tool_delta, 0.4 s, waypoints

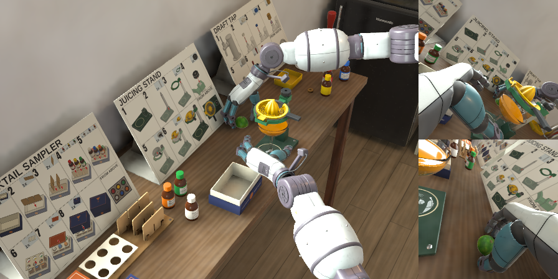R 116 1142 1532, 0 100 0, -90 0 -43, 61, tips 21 16 153, 34 98 155, 9 98 155. L 176 1043 1262, 25 29 93, 97 -1 -26, 106, tips 21 6 153, 33 -121 154, 9 -121 154. Base. Camera 1163, 0 63 78, 100 0 0

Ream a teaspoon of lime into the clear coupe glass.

R500500501500500500486t500506500i500492500m500490500 L500500500500500500501t500500500i500500500m500499500 B500500500
